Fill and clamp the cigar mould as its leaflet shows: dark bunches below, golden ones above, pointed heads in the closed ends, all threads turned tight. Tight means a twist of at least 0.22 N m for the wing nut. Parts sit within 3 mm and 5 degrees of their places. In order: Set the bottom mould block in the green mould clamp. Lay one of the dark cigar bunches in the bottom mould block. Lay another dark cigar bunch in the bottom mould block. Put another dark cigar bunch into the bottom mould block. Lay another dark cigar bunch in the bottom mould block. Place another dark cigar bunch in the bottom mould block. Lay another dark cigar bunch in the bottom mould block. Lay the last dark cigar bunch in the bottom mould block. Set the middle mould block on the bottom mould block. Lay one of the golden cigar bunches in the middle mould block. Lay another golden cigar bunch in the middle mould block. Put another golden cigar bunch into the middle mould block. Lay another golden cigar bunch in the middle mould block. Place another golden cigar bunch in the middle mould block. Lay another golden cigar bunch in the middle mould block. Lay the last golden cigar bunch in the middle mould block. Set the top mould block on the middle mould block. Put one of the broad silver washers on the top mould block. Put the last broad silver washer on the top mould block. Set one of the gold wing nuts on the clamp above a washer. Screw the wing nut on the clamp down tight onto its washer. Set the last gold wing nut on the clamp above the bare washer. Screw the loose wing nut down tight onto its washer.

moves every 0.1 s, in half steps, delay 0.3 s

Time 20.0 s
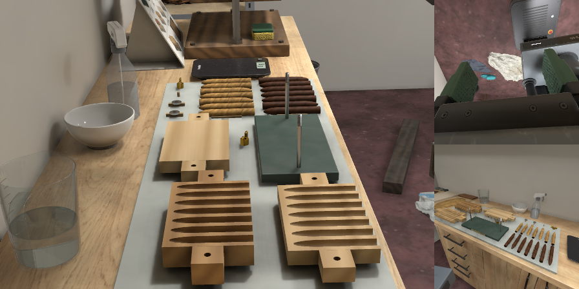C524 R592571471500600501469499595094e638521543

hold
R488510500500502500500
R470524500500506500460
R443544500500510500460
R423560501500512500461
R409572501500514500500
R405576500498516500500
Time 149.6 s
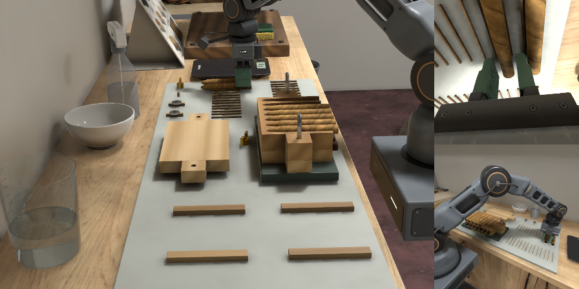C524 R511636651500600500501500600028e564550594

hold
hold
R501490502
R501468502
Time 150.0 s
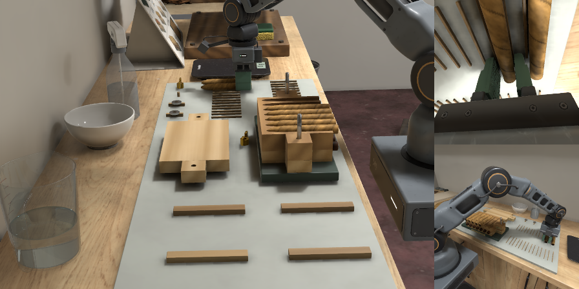C524 R511637650500600500501500600024e564551595

R505448488
R517436455
R531432424
R539424406
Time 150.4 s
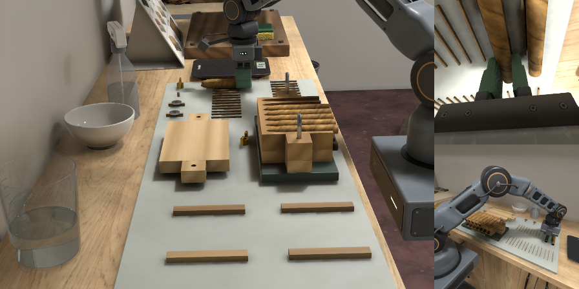C524 R511635651500600500501500600017e564550594

R542420398
R543420395499500498497
R542424393
R543430390
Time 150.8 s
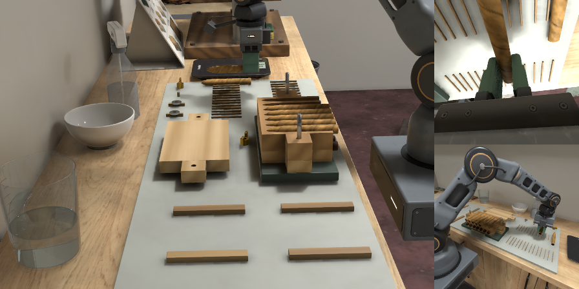C524 R516620638500600500501500600017e572536583

R547438386
R549452381
R549470376
R550494373
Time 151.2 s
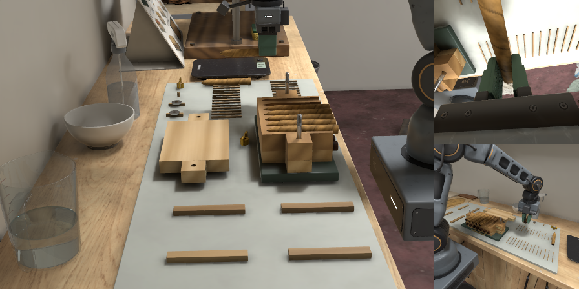C524 R525604616500600501501499600017e587524565

R549520376
R548546383
R544562397
R534566417
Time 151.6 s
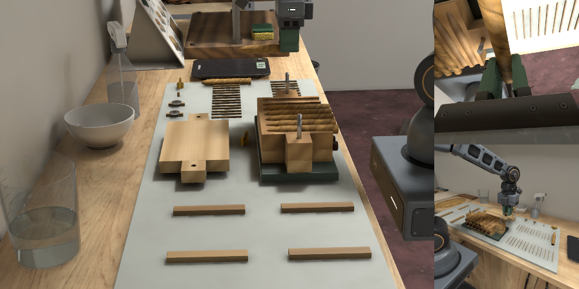C524 R535598591500600501501499600017e605520550

R524562441
R511552469
R503540489
R499526498
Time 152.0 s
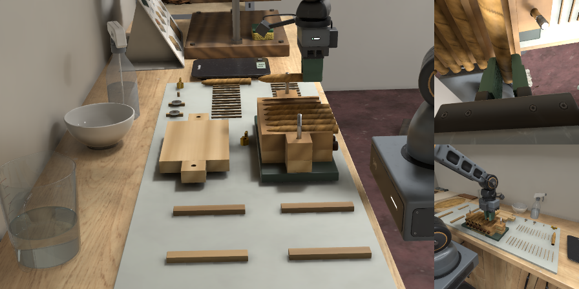C524 R544608570501600501501499600017e616521546

R500516500
hold
hold
R500502500500500500504
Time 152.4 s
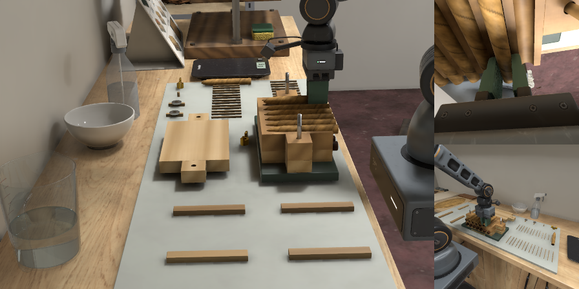C524 R546617566501600500501500600017e614521547

hold
hold
hold
hold
hold
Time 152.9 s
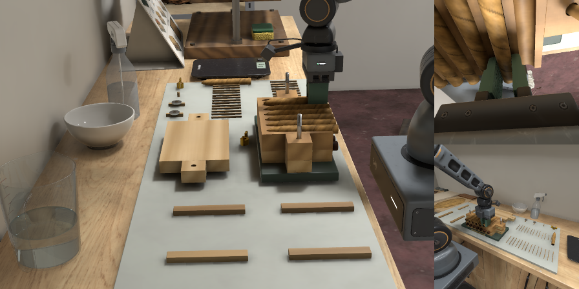C524 R546618566501600500501500600017e614521547

hold
R500484500
R498464501
R490448525
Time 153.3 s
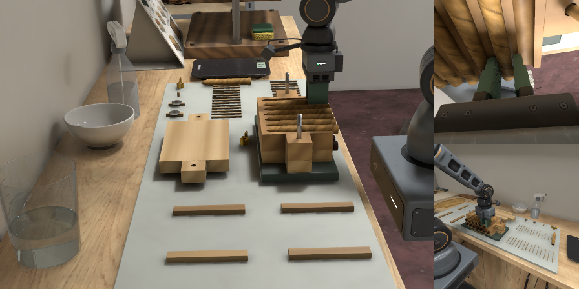C524 R545618566500600500501500600021e614521547

R480448557500500500507
R467450589
R462456605
R459468613
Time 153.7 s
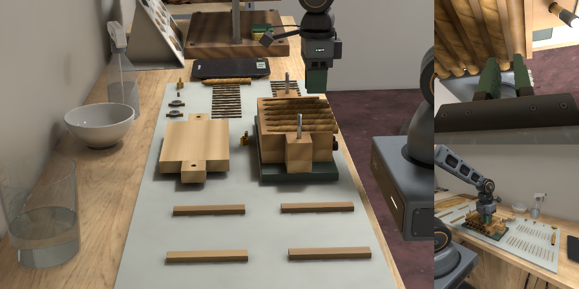C524 R544610570500600500501500600021e616521546

R457480618
R456498621
R456512621
R456524621
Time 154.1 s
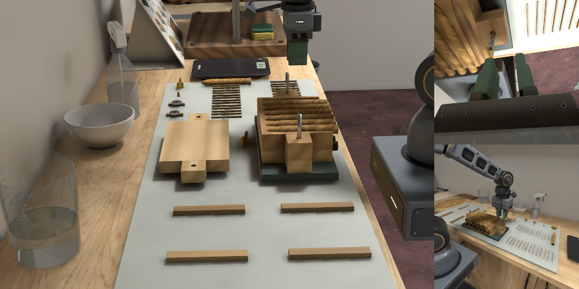C524 R536602591500600500501500600028e606520549

R456534619
R457546614
R458554611
R459558609
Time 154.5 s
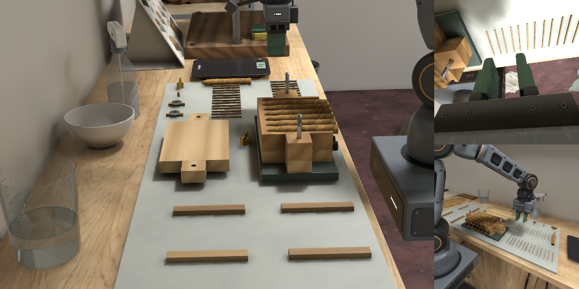C524 R527605616501600499501501600028e590523563

R461560608
R463558602
R464556597
R470548581
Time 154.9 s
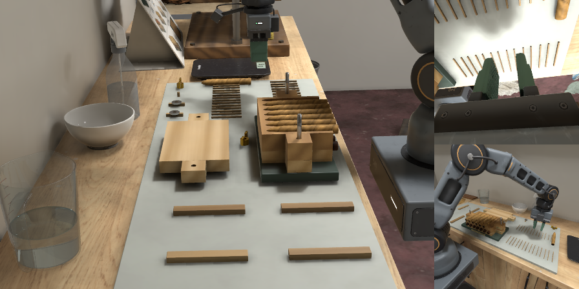C524 R519616639501600499501501600028e576533580

R475540565
R484530540
R492524515
R498514501
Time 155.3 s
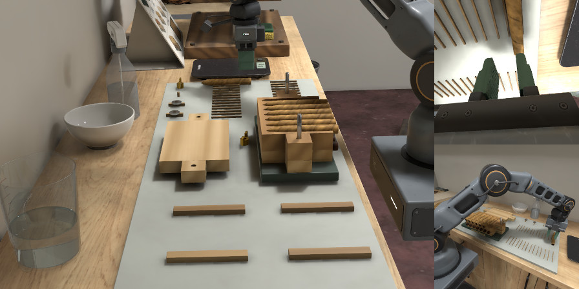C524 R513626657501600499501501600028e566549595

hold
hold
hold
R499516498
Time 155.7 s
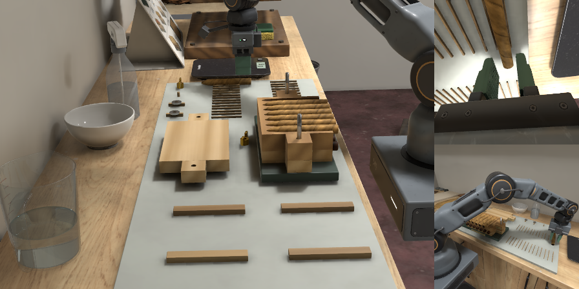C524 R511630660501600500501500600028e564555599

R500532500
R500538500
R500528500500500500487
R499514498
hold
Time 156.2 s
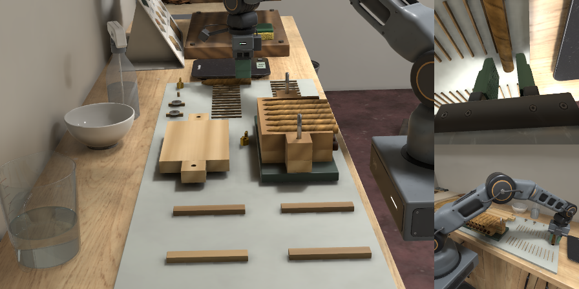C524 R511633660500600500501500600028e564556599

hold
hold
hold
R500496500
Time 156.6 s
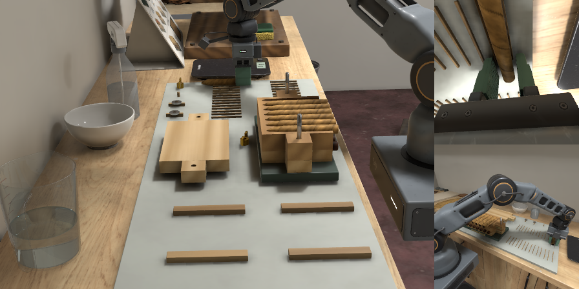C524 R511637660501600500501500600027e563557600

R500476500500500500497
R503456496
R513446469
R525446435
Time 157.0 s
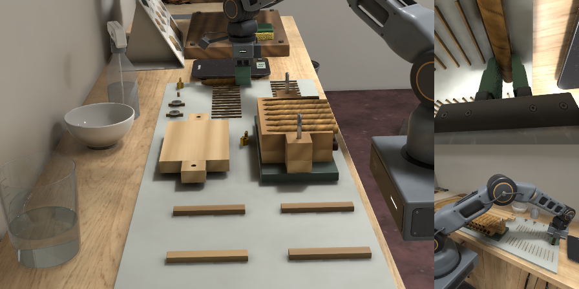C524 R511637660501600500501500600017e563557600

R534442408
R538438399
R540438399
R542438398
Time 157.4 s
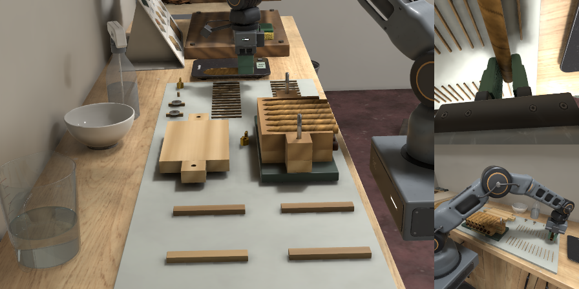C524 R514627654500600500501500600017e567548594

R542438398
R541440396
R540446394
R544452392
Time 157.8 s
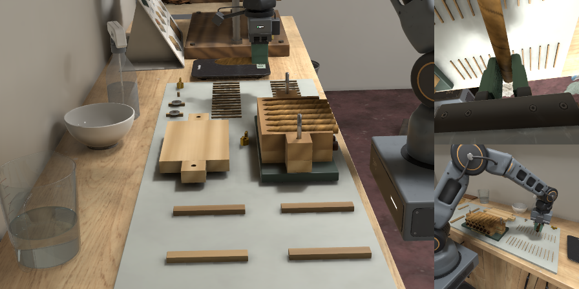C524 R522614634500600501501499600017e578531578

R546462389
R545472387
R544484385
R544498385
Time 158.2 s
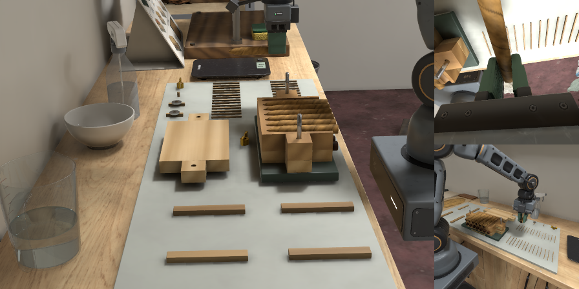C524 R530603612500600501501499600017e592522561

R543524390
R538546404
R525564435
R513570464
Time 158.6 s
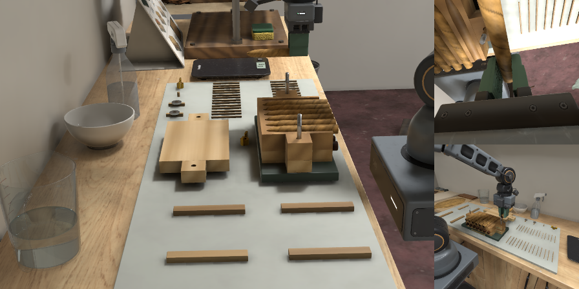C524 R539599588500600501501499600017e609520548

R504562487
R502544495
R500528500
R500518500
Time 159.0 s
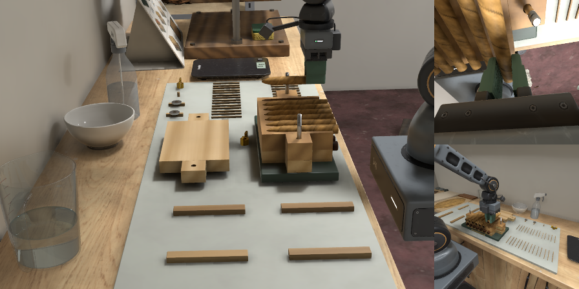C524 R545611574500600501501499600017e615521546

R500510500
hold
R500502500
hold
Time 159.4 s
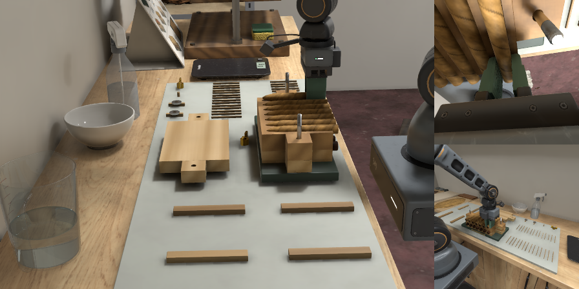C524 R546618573501600500501500600017e611520547

R500502500500500500504
hold
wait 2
R501498497
R501480497
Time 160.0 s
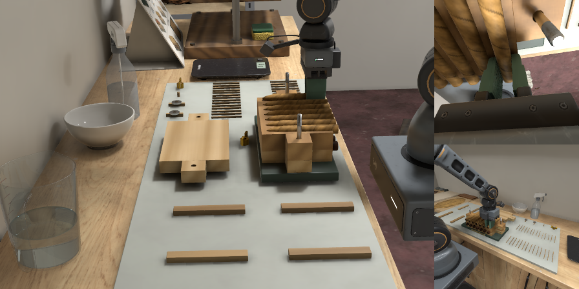C524 R546618573500600500501500600019e611520547

R497458499500498500500
R481430503500486500500
R459416508500470500537
R421438513500442500500
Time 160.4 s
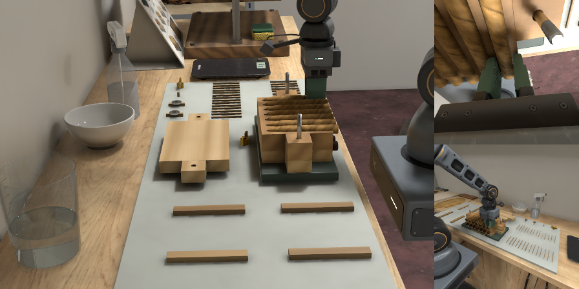C524 R546616573501600500501500600021e612521547

R387474517500418500500
R367512521499406498500
R367538521500406500500
R374558517500406500500
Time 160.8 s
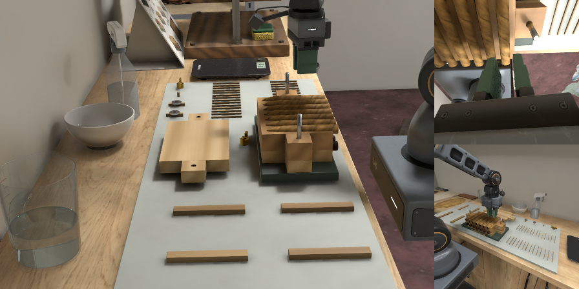C524 R537602575500600500480500598021e612520547

R379568517501410502500
R383574517501414502500
R392570517499422503500
R411560514499434503500
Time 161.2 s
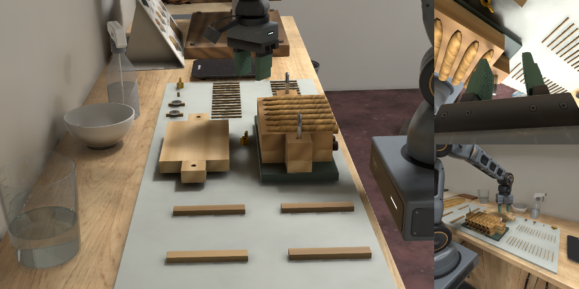C524 R511608579501600500423501564048e585523556

R433548510501450502500
R462534504501472502500
R485524501501490502500
R498512501
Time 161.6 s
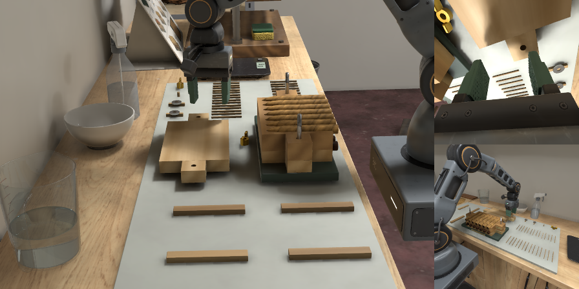C524 R489622582501600500401501514058e562535561

hold
hold
hold
R500524500
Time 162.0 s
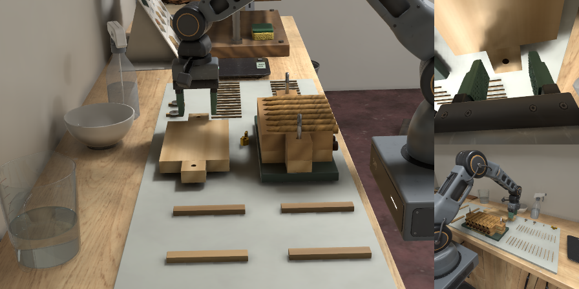C524 R484628582501600500400501501058e557539563

R500546500
R500554500
R499542498
R500526496
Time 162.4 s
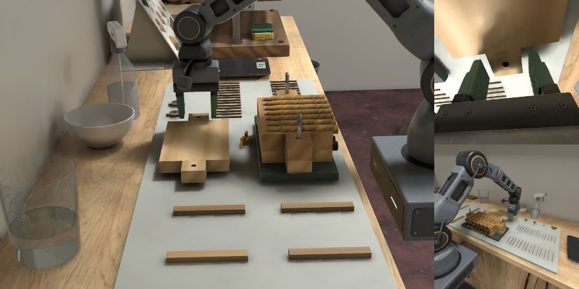C524 R484631582501600500400501501058e557539563

R501510493
hold
R501500497
hold
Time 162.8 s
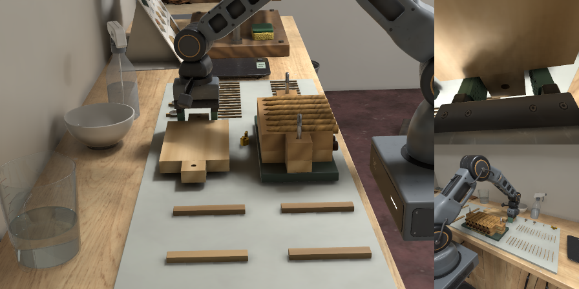C524 R484638582501600500400501501058e553542563

R500500500500500500460
R500500500500500500460
R500500500500500500460
R500500500500500500460
R500500500500500500460
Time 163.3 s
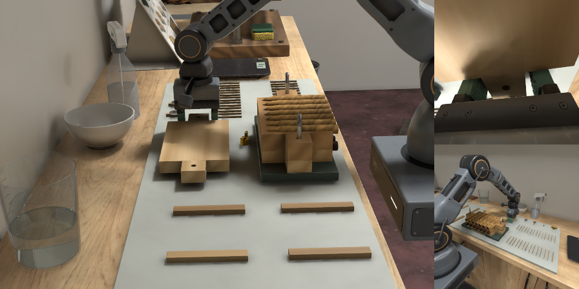C524 R484638581501600500400501501058e554542563

R500500500500500500490
R500500500500500500490
R500500500500500500490
hold
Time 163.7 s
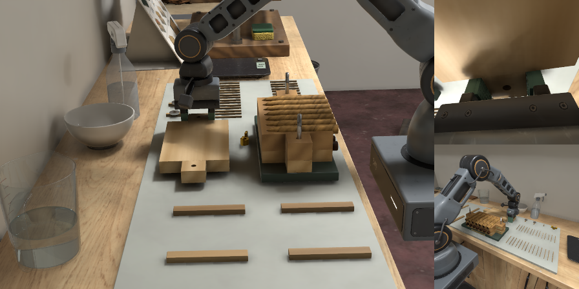C524 R484638581501600500400501501044e554542563

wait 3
R499494498488500499500
R500490496478500500500
R499484494470500502500
R499478494470500502500
R499474498480500501500
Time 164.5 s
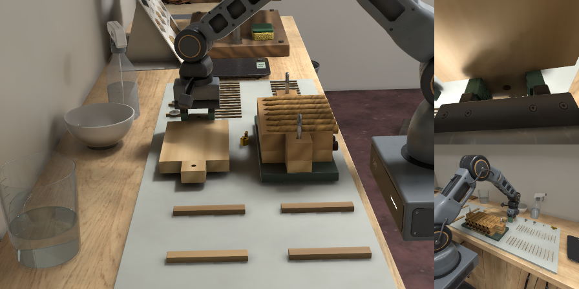C524 R484638581501600498400501501043e554542564

R503468501
R518458500496500500500
R536452500
R550444501
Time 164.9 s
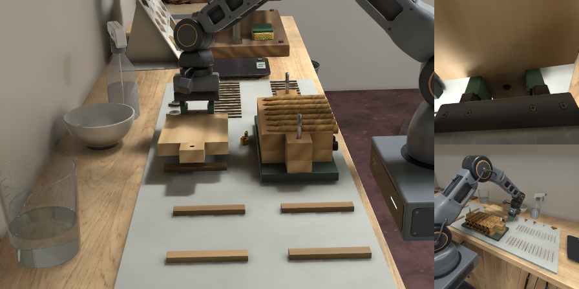C524 R484635580500598482400500501044e554542566

R553438502
R555434503
R557436502
R559438501
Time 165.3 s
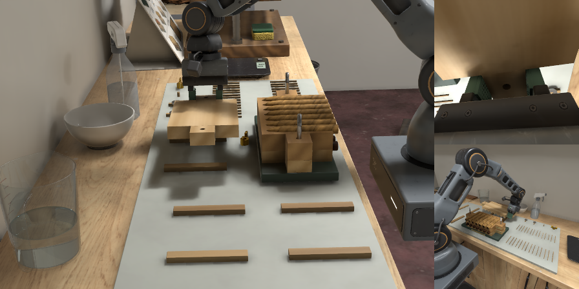C524 R490626581500598481400500501044e561536565

R562438502
R564442503
R569448503
R572458501
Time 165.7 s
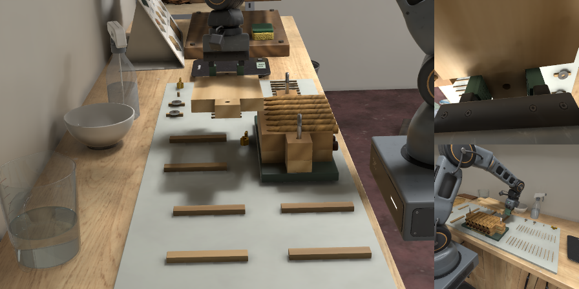C524 R501613581500598481400500501044e574528562

R573466503
R573482503
R566498502
R553512502
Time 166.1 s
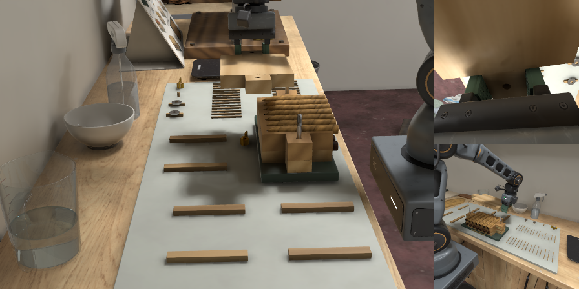C524 R515602582500598481400500501044e588523558

R538520501
R523522502
R511518499
R502510499
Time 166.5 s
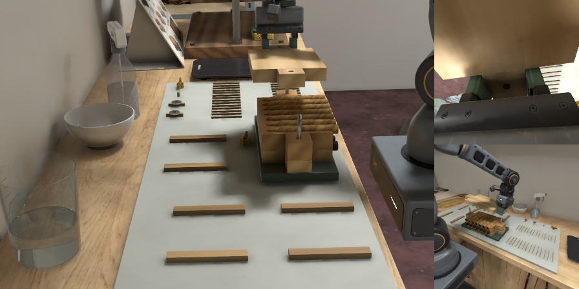C524 R529601582500598481400500501044e598521553

R500504500
R500498500496500500500
hold
hold
